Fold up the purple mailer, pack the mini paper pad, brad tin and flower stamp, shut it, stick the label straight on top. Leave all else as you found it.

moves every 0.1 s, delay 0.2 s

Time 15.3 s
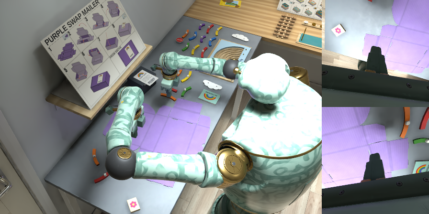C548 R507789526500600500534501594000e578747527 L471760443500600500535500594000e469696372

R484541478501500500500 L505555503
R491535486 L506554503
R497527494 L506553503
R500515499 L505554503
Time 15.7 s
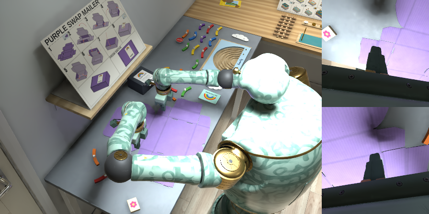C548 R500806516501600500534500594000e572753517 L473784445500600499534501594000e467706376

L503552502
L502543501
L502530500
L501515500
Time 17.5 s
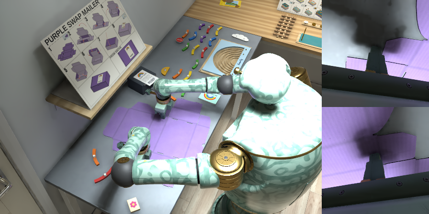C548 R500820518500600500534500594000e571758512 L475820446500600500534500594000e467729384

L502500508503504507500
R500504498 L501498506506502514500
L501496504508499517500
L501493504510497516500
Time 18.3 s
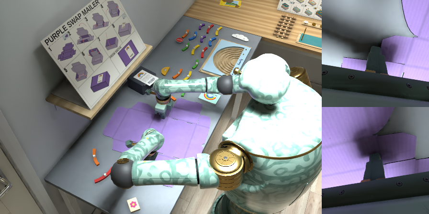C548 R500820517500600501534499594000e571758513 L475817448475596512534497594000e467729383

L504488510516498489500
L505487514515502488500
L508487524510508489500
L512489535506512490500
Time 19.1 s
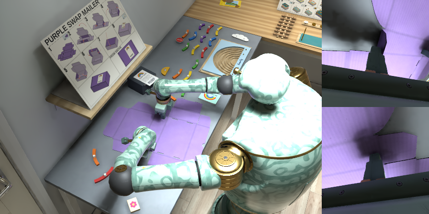C548 R500820517500600501534499594000e571758513 L480809461499593538529464589000e467727379

R502491504 L505520514499502496500
R505481513 L502512506499501496500
R511481529500499500500 L501505501
R516492543499498500500
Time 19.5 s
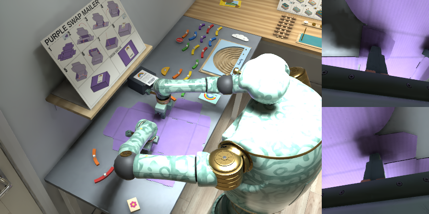C548 R500819518500600500534500594000e572758513 L485817475507594534532466588000e469732393

R517505551499497500500
R516511548500496500500
R511509531
hold
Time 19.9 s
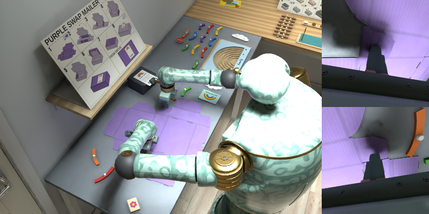C548 R506815534500600499532501595000e577755520 L485818475508594533532466588000e469733393

hold
hold
hold
hold
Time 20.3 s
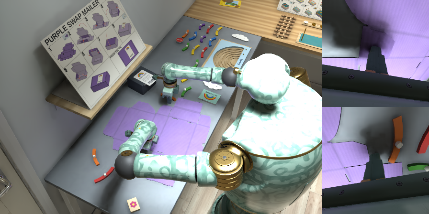C548 R509817541500600500530500596000e578755522 L485818475508594533532466588000e469733394

R500500501
hold
R499500501
hold
hold
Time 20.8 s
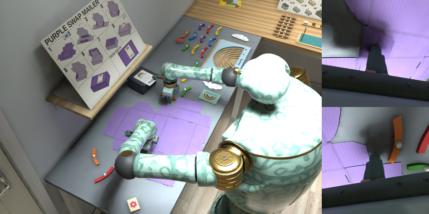C548 R509817542500600500530500595000e578755522 L485818475508594533532466588000e469733394

hold
R500508500
R500514499
R499512496
R497504493500500501500
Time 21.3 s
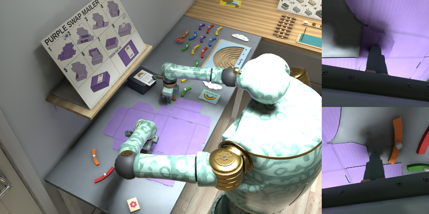C548 R509818542500600500530500596000e577755521 L485818475508594533532466588000e469733394

R497501493502500508500
R498499495503500515500
R499497497503501518500
R499494496502503518500
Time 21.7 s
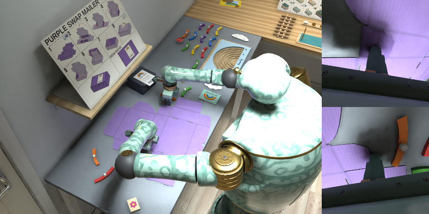C548 R508820540496600502530499595000e580757522 L485818475508594533532466588000e469733394

R499491495499509514500
R500489494494513508500
R499488493487511505500
R498489492482507504500
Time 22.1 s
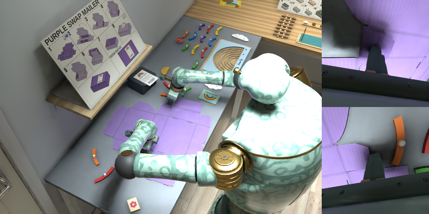C548 R508818540473596507536503593000e594763526 L485818475509594533532466588000e469733394

R497489490480502502500
R495488486481498500500
R490488476485492498500
R486491464490488496500
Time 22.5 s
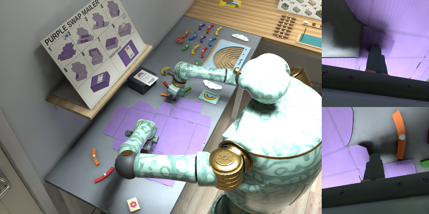C548 R508814538469595494545521587000e595763527 L485818475508594533532466588000e469733394

R484499458495489495500
R485509458499492496500
R487519464500495496500
R491524474499497496500
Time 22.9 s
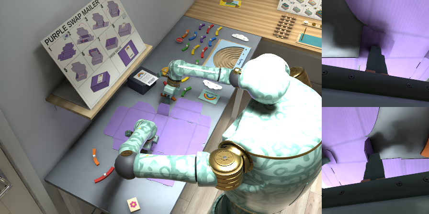C548 R503810525476593472535535587000e586760524 L485818475509594533532466588000e469733394

R495521485499498496500
R498510496499499497500 L500502498
R503492509500500499500 L497491491500500502500
R507480521503501501500 L493479480498499504500
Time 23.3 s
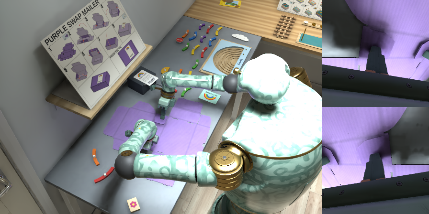C548 R499818514483594470532534588000e579761517 L485818475508594533532466588000e469733394

R513475535507500499500 L487475467493500503500
R519480541510499494500 L489480458489501502500
R531488530509500493500 L508487459489501501500
R545494514508500495500 L530493466491500501500
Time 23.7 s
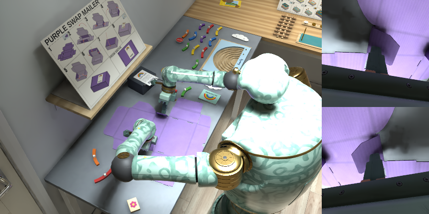C548 R502812522484595474533530590000e581758522 L482811468505595530533470590000e467727387

R554498502506500497500 L547497479492500501500e500491511
R555501498506500497500 L554500490492500501500
R554505495506500496500 L556502498492500501500
R553506494505500496500 L555503501493500501500
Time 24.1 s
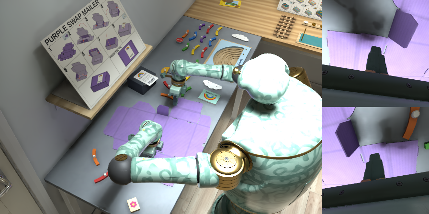C548 R518808530491599486535516592000e594759530 L492808454504598517534483592000e466722384

R554506493505499496500 L555503502493500501500
R553506493505499496500 L554502503493500501500
R545505494504500497500 L546502503495500501500
R534504495503500497500 L535502502496500501500
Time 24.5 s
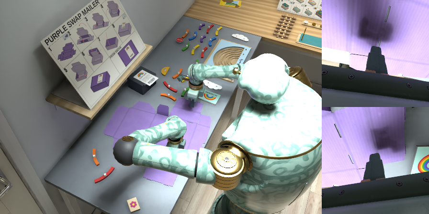C548 R540810528496600495535506594000e614760535 L514809454501600506535494594000e470722403

R518502497502500498500 L519501500
R506500498
hold
R500500499
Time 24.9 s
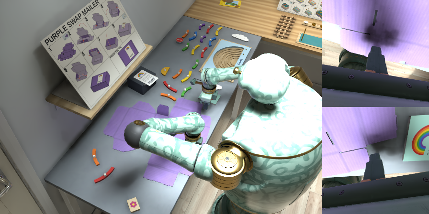C548 R554812526500600500535500594000e626758537 L529810454499600500535500594000e476722417

R500502500 L500502500
R500512498500503500500 L499514499
R500522496500506500500 L497525498500501500500
R500522495500505500500 L497525498
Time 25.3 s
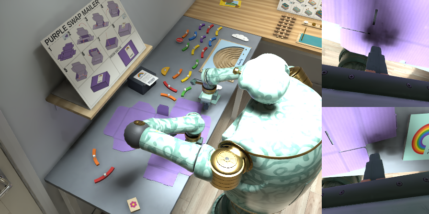C548 R555812526500600500535500594000e626758537 L529810454500600500535500594000e476723417

R499515496 L499518499
R498508494 L500509500
R498504493499500499500 L501504500
R498502493496500493500
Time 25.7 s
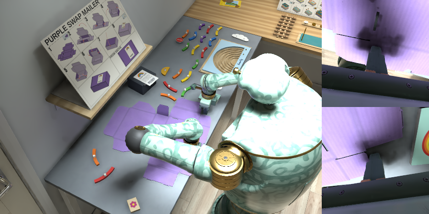C548 R555820524500600500540500592000e626762534 L528819454500600500535500594000e477730416

R498500493493500487500
R498497495491498483500
R497495496490496485500
R497491496490491491500
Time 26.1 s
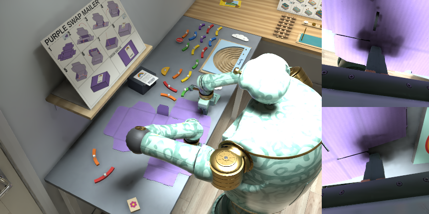C548 R554820523507600498540499591000e620761535 L528819454499600500535500594000e477730416

R497488495490487498500
R497488493487488504500
R497488492484493508500
R496488489483498511500e517506498
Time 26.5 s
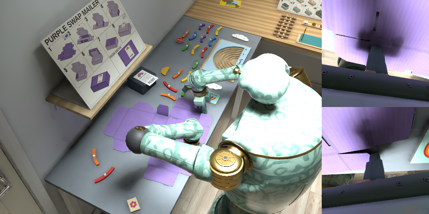C548 R554817522525596486530506595000e611758536 L528819454500600500535500594000e477730417

R495488485485502512500
R492488474489507512500
R488491463494511510500
R485499459499511506500
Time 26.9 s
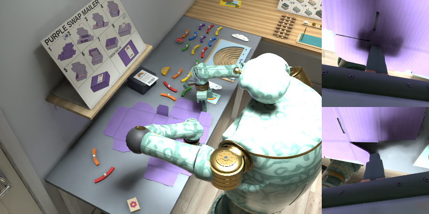C548 R553812520513594468523529593000e617759536 L528819454499600500535501594000e477730416

R485509458502508503500
R487519464502505503500
R491523473501503504500e498522481 L500502499
R495519485501501505500 L498491494
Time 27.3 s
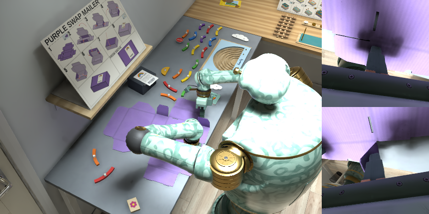C548 R547811504499593464532534588000e618764532 L528819454500600500535500594000e477730416

R498511494501501504500 L495481486
R500506498501501503500 L490482470500499500500
L484493457500498500500
L481504450500497500500
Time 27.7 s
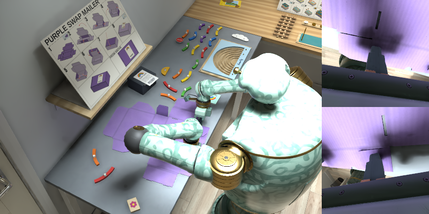C548 R544818497492594466533534588000e619770527 L528815451500600500535500593000e475727414

L482510451500496500500e487516441
L489509469499497500500e494517458
hold
hold
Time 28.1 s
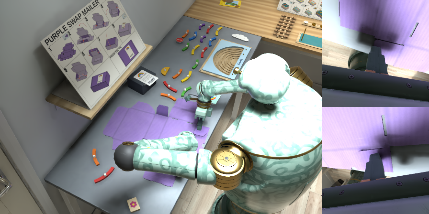C548 R544818497490594467533534588000e620771527 L521815432500600501531499595000e468728394

hold
hold
hold
L499500500
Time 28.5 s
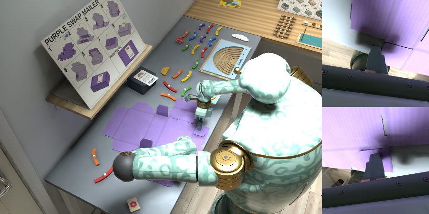C548 R544818496490594467533535588000e620771526 L520816430500600500530500595000e468729390

hold
L499501500
hold
L500500500
hold
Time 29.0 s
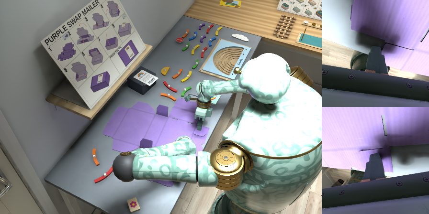C548 R544818496490594467533534588000e620771526 L519816429500600500530500595000e468729390

L500504500
L500511501e502516494
L500512504e503520494
L501507506e503512501
L502503507499500496500
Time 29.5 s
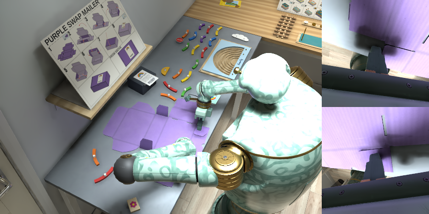C548 R544818496490594467533534588000e620771526 L519819430500600499530500595000e469732389

L501501507497500489500
L501498505497500483500
L500496503497501481500
L500493504500506484500
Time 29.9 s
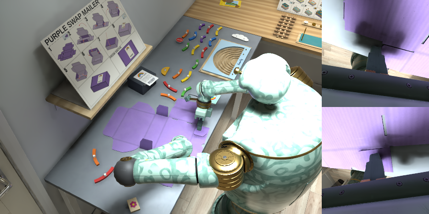C548 R544818496490594467533534588000e620771526 L520819431507600496531501595000e469734388

L499490505504512490500
L500488506510513494500
R501506500500499499500 L501488507515509496500
L502488508518504497500
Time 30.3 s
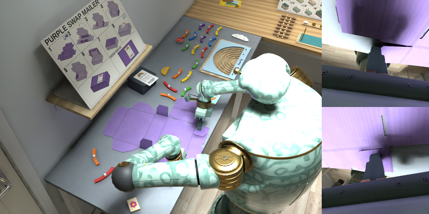C548 R544818496490594467534534588000e620771527 L520817432528596493539495592000e468732382

L503487511520500499500
L507487519518495501500
L511487530513490503500
R500501501500500500510 L500500501500500500500
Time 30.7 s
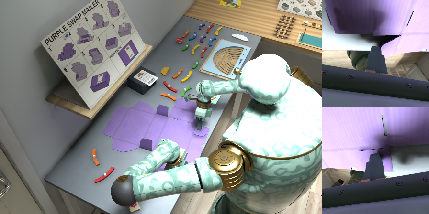C548 R544818496491594467534534588000e619770527 L521811434531594516544471585000e468732370

R500500502500500500505
R500501502
hold
hold
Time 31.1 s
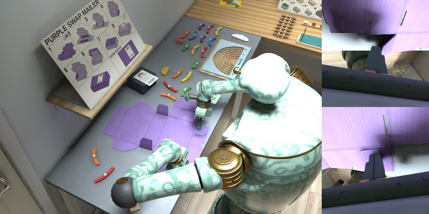C548 R543818497490594467534534588000e620770527 L521811436531593520543468584000e469733368

L500500500
hold
R501502501 L503498508501498501500
R501504501 L509493523505493502500
R501505501 L515495536506490503500
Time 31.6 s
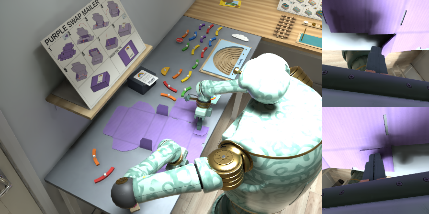C548 R543818496490594467534534588000e619770527 L521811436531593520543468584000e469733368

L518504543503491504500
L516514542501494504500
L513522533501497504500
L508522521502498504500
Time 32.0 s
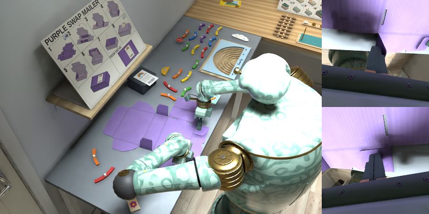C548 R543818496490594467534534588000e620770527 L525809446525593527536465587000e469737381

L504516510502498504500
R502499506500499498500 L499502499
R506488516500498496500 L495487487499500500500
R511479531504498496500 L490478473495501500500
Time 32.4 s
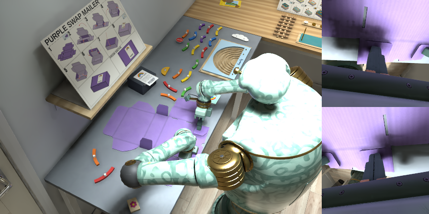C548 R543818497490594467534534588000e619770527 L530817458517594530533466588000e473745392

R514478540509500497500 L486477461491500504500e488471481
R514480537512501500500 L478481463490500506500e490470483
R509479523513501505500 L467483481491500504500
R504477509512501508500 L458483499492500501540
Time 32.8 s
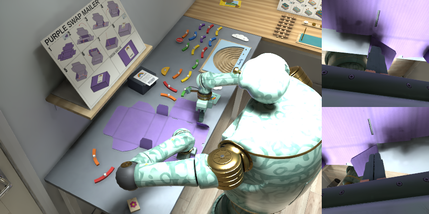C548 R547811507495596472534528590000e621764533 L526810449515596524534472590000e470738386

R501477503512502509500 L455484510493500500500
R499480498512502510540 L458485516494500501500
R497485490512501510500 L461486522494500501500
R494492483511501509500e496511493 L463487527494500501500
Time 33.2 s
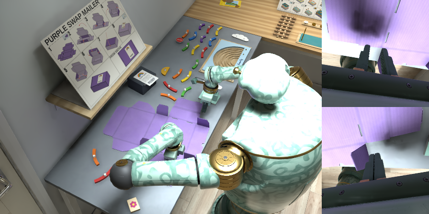C548 R550802514485598490534514593000e627758536 L510804446511598513535483592039e467726381

R492498479511502509500 L464489530494500500500
R493500482509502508500 L464492529494500500500
R497500489 L463495529494500501500
L466497525495500501500
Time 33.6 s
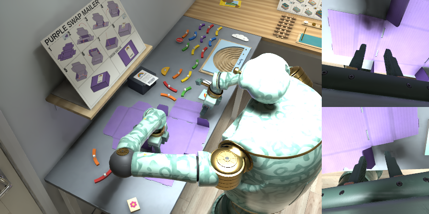C548 R547798508472596508535503594040e626762534 L494798457511599505535492593040e467721390

L473500519496500501500
L482501512
L492501505499500501500
hold
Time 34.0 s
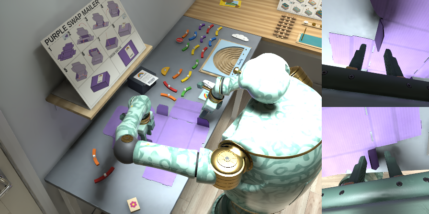C548 R546798505469594512536500593040e625764533 L482797467511599498535498594040e470720401

hold
hold
hold
hold
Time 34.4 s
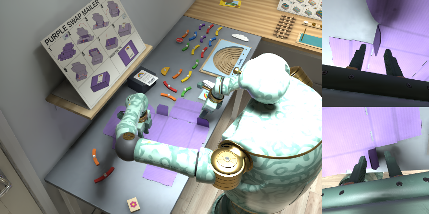C548 R546798505469594512536500593040e625764533 L478797470510599496535500594040e470721403

R501499499
L501499499
hold
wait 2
R500508497503500507500 L501508502499500496500
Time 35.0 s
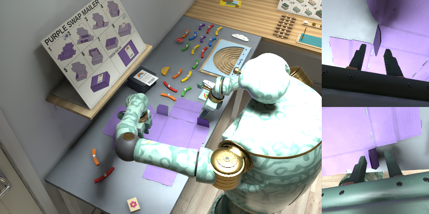C548 R547798505469594512535500593040e625764533 L478797469510599496535500594040e470721403

R499515495505500514500 L501516504497500492500
R501516495506500517500 L500518504496500490500
R502514498507500518500 L498516502496500489500
R502513498507500519500 L498516500496500488500
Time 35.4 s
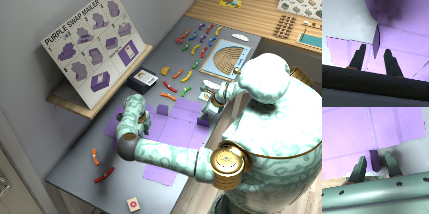C548 R546801504460590515536500593040e630767530 L479801470515599494535500593040e471724405

R503513499507500519500 L497516500496500488500
R504514500507500519500 L496516500496500489500
R503513500507500519500 L497515500496500490500
R503513499507500520500 L499510499497500494500
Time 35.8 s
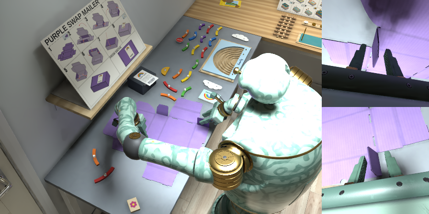C548 R547807503439575523536500593040e644769524 L477808471532594488536500593040e475732411

R504512499507500518500 L500503499499500498500
R504508498505499511500
hold
R500501500500500501500 L499500500
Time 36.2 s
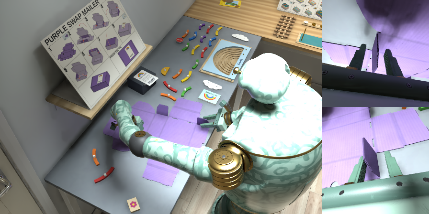C548 R548813503420552530535500594040e655769518 L477812471541590484536500593040e479737417

R500500500500500500460 L499500500500500500460
R500499499500500500500
hold
R500500499
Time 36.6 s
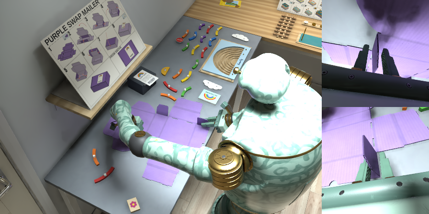C548 R548814503419550530535500594019e656769517 L476812471541590484536500593029e479737417

hold
hold
R498498502497500493500e491496510 L501499499
R496496503494500485500 L501499497501500501500
R495495503493500482500 L501497497503500507500
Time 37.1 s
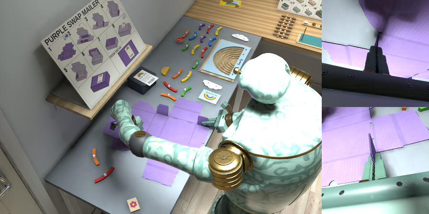C548 R549814503420551531536500593002e656770517 L476812471541590484536501593002e479737417

R495495502493500481500 L503494497505500514500
R495496502493500480500 L505492496507500518500
R495497502493500480500 L506492497507501518500
R494497502493500480500 L507492497507501518500
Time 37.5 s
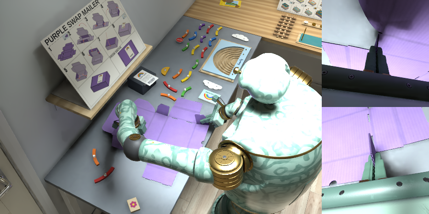C548 R547811504436573524535500594002e648768523 L477810470527596489535501594002e475733411

R494497502494500481500e462501509 L508492497507501518500
R493498502494500481500 L509493497508501518500
R493498502493500481500 L509494497507501517500
R493499502493501481500 L510495498507501517500
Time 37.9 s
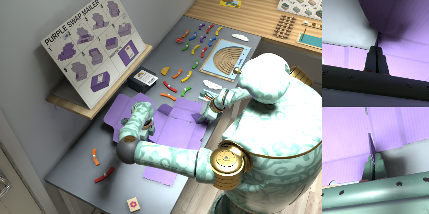C548 R544810505458590516535500594002e634769527 L480807468500600499535501594002e471725403

R492500502493501481500 L510496498507502517500
R492500502493500481500 L511497497506502518500
R492501502494500482500 L511498497506501517500
R492502502494501482500 L511499498506501517500
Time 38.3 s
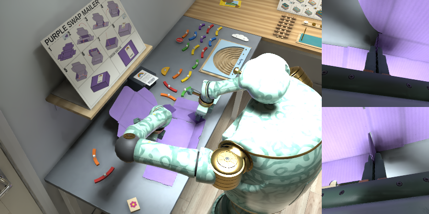C548 R542810506486599505535500594002e617767530 L484805467473596510535500594002e470721403

R492503502494501482500 L512499497506502518500
R491505503494501483500 L512500497506502518500e508521513
R491506503494501483500 L512501497506501517500e508535506
R491508502494501483500 L512502498507502517500e510552496
